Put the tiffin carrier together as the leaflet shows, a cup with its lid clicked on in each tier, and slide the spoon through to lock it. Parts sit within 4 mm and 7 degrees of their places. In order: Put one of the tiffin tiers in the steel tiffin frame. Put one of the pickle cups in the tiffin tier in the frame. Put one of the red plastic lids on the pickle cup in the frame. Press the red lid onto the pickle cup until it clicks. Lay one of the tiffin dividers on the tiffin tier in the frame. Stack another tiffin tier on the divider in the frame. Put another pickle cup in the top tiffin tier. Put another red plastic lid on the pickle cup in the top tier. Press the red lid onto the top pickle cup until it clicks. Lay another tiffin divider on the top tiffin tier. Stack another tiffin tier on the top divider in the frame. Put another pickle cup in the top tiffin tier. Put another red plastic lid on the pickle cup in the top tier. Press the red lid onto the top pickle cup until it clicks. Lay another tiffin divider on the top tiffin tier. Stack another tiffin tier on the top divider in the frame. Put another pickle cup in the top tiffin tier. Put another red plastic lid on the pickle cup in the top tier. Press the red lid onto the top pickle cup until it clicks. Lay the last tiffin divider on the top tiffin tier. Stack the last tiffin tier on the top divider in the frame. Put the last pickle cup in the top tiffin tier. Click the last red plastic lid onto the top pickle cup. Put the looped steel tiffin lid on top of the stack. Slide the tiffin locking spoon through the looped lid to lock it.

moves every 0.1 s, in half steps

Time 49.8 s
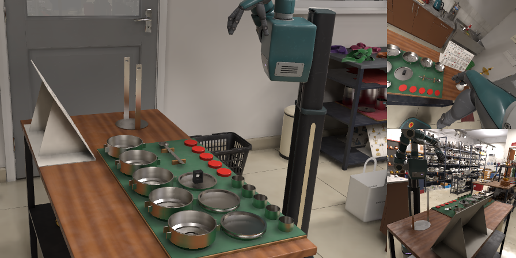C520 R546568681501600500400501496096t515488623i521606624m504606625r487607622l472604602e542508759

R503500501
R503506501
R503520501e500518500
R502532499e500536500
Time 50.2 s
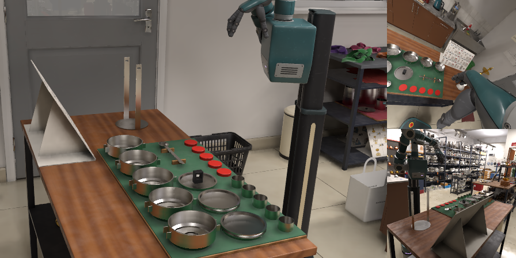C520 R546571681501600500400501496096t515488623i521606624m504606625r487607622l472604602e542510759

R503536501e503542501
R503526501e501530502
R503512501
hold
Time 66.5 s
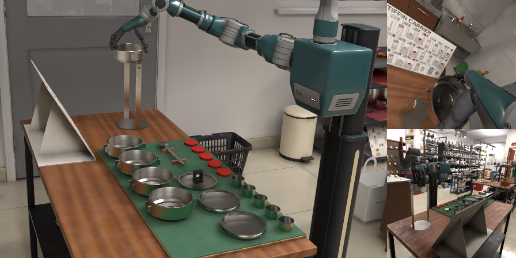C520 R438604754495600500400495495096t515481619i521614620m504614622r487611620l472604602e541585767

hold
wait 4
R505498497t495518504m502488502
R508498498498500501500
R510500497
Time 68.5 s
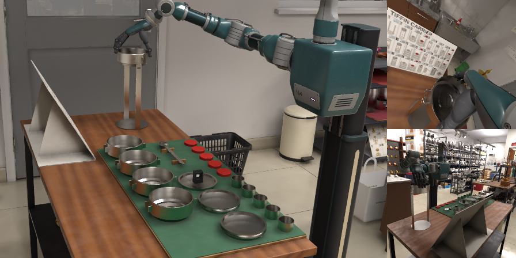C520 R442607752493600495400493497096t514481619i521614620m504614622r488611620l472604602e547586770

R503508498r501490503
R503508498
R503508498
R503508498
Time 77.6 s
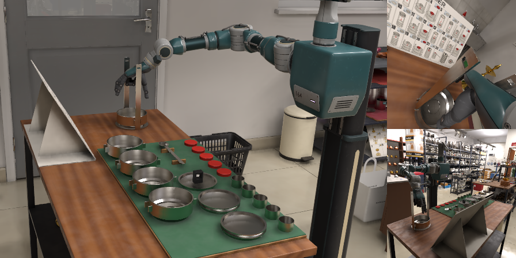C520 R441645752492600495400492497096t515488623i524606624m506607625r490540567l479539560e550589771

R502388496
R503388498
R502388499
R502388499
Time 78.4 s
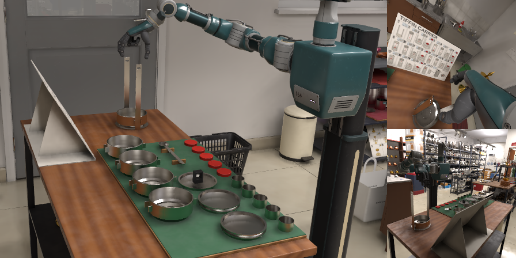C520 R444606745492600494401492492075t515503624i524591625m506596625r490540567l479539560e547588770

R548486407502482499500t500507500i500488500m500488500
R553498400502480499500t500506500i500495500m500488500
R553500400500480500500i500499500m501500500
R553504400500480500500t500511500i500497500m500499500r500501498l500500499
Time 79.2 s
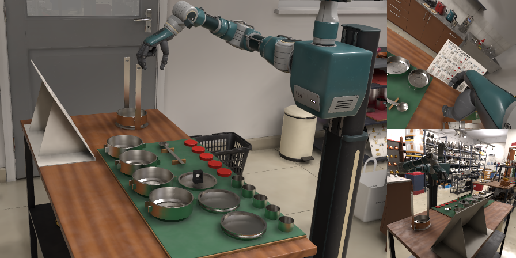C520 R466608704494600495407493464051t515515624i524580625m506582625r491540566l479539559e548587771

R553520404502480499500i500501500
R555524403500480500500
R556526405500480500500
R556526405502480499500e466500481
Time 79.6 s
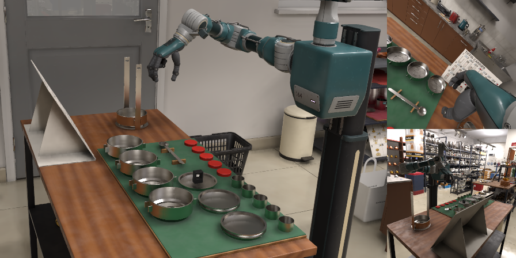C520 R478613684495600495413493451054t515512624i524581625m506581625r491540566l479539560e542588768

R556524405502480499500
R557526404499480498500
R558526406499480498500
R558524406500482500500
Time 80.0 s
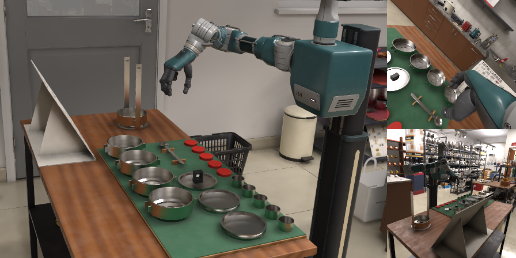C520 R489619664497600495421495439054t515512624i524581625m506581625r491540566l479539560e532589761

R558524406500482500500
R560526405500480500500
R562526408502480499500
R562526408502480499500e443474434
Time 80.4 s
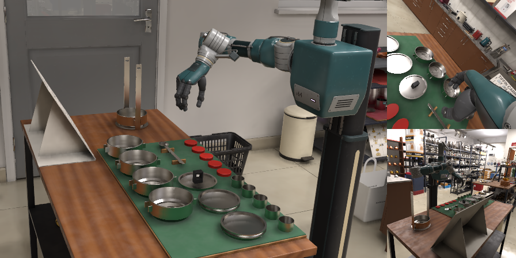C520 R502625644498600496431496428054t515512624i524581625m506581625r491540566l479539560e518594747

R562526408500480500500e446466427
R561522411501482502500
R563526410500482500500
R563524410500480500500
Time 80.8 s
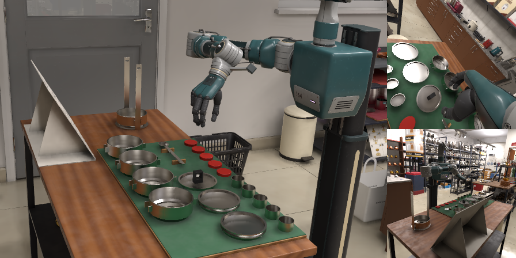C520 R515630625498600497441496419054t515512624i524581625m506581625r491540566l479539560e507590729

R564526412502480499500
R564526412502482499500e471512392
R566526411500482500500e479512392
R566526411500480500500e487514391
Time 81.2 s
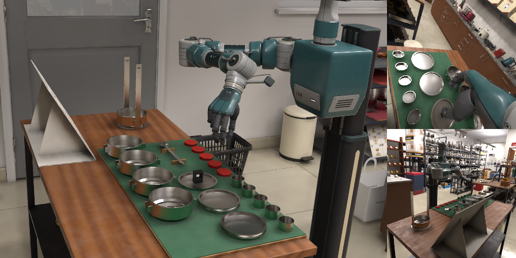C520 R528636606499600498453498412054t515512624i524581625m506581625r491540566l479539560e500593705

R567526412500480500500e494518395
R567524412500482500500e501516395
R568524414500482500500
R568524414500480500500
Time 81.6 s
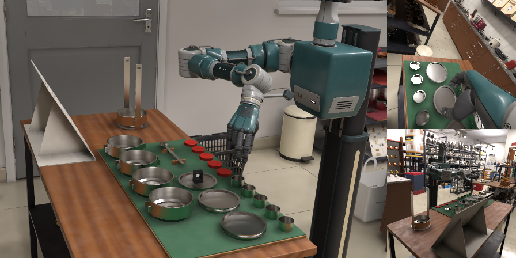C520 R542641588499600499466499406054t515512624i524581625m506581625r491540566l479539560e500597681

R568526414500480500500
R568526414500482500500e530516404
R568526414500482500500e534512408
R568526414500480500500e541516411
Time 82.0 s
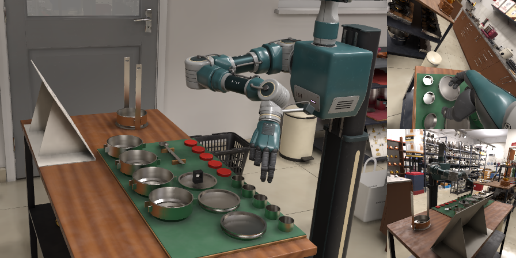C520 R556647570499600500480500402054t515512624i524581625m506581625r491540566l479539560e506600661

R567530417500482500500e543518419
R556540430500486500500
R543550447500488500500e537542455
R526554469499492498500e530566480
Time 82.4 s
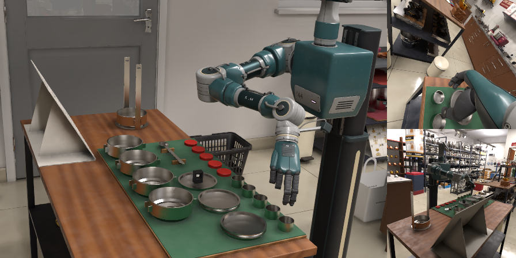C520 R567656556500600501490501401054t515512624i524581625m506581625r491540566l479539560e516605646

R513550486497496499500e522570499
R505534497e515554505
R503518501e510536506
R501508502
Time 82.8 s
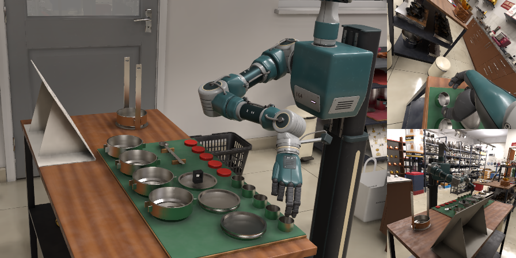C520 R568662555500600500491500400054t515512624i524581625m506581625r491540566l479539560e519617646

hold
hold
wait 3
R499500503
hold
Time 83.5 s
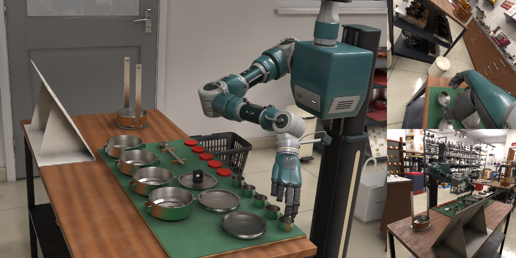C520 R568663555500600500491500400054t515512624i524581625m506581625r491540566l479539560e519618646

hold
hold
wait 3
R502514499
R502526499
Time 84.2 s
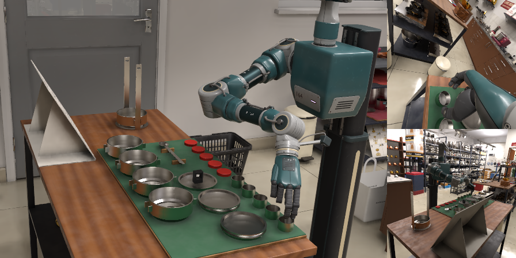C520 R568665555500600500491500400054t515512624i524581625m506581625r491540566l479539560e520618646

R503532501
R503528501e510530506
R503526501e514538508
R502522499e513532506
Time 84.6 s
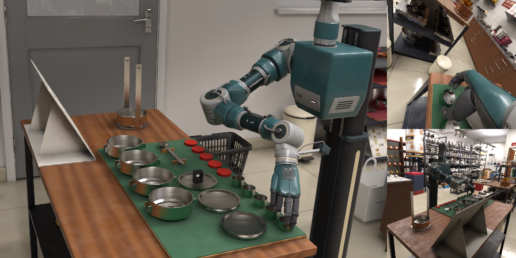C520 R568671555500600500491500400054t515512624i524581625m506581625r491540566l479539560e522624648

R500514500e507518505
hold
hold
Rt500503500i500497500m500497500
Rt500509500i500492500m500491500
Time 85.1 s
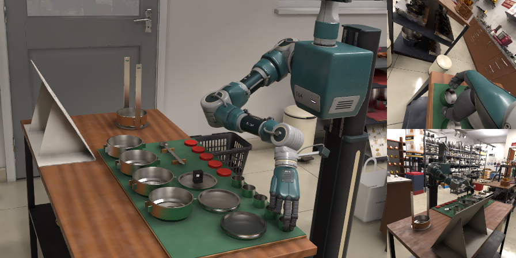C520 R568672555500600500491500400053t515513624i524580625m506581625r491540566l479539560e523626648

R503500501t500502500i500499500m500499500
Rt501507499i500497499m500497499r500501499l500500499
Rt500503500i500496500m500495500r499500500
Rt500503500m500495500
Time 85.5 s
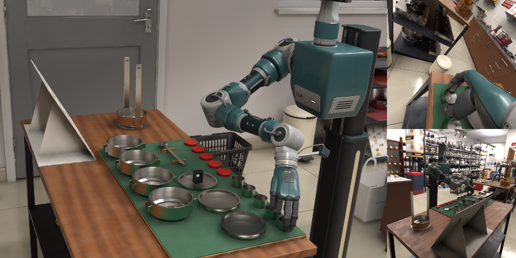C520 R568672555500600500491500400039t515520624i524575625m506575625r490540565l479539559e523626648

Rt500503500i500496500m500499500r500500501
Rt500503500i500499500m500499500
Rt501509499i500497500m500495499r500501498l500500499
Rt501515497i499494499m500492498r500500497l501500497
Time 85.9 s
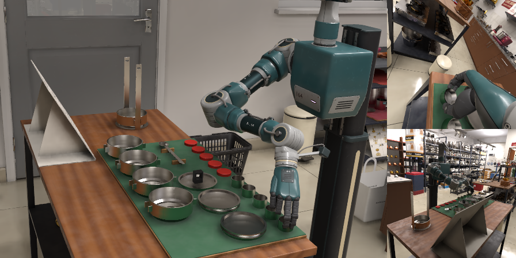C520 R568672555500600500491500400036t515521624i524572625m506573625r490541565l478539558e523626648

Rt501516496i499493498m500491497r500500497
Rt501517496i499491498m500489497r500500497l501501497
Rr500500497
Rr500500497l500500498
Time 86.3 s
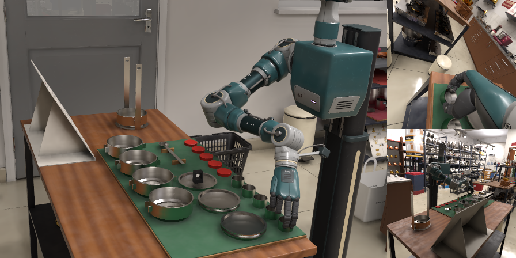C520 R568672555500600500491500400034t516522624i524571625m507572625r490540561l479540555e523626648

Rr500500497l500500498
R501496502
R501476502i499493498r500501497l500501498
R501452502
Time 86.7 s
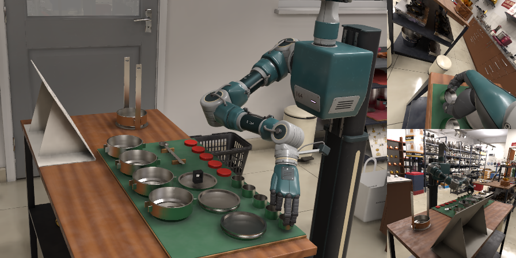C520 R568669555500600499491499400034t516522624i524571625m507572625r490541558l479541552e522626648

R497426506500502500500
R488410519500504500500t500517496i499493499m499490497r499501499l500501499e473450502
R471414542500508500500e453428523
R456432563500510500500e447436547
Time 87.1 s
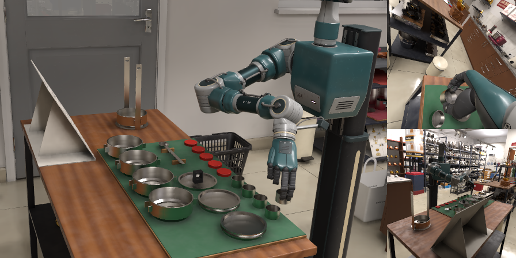C520 R563652561500600499487499401034t515522624i524571625m506572625r490542556l478542551e516615649

R443452580500514500500r500502499e447462572
R439466586502516499500
R437472590502516499500
R439472589503516501500e468502593
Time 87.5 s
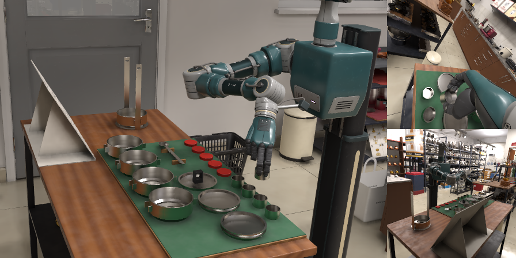C520 R550644579500600499476499403034t515522624i524571625m506572625r490543556l478542551e506610666

R439472589501516502500
R439474589502516499500
R439474589502516499500
R439474589503514501500
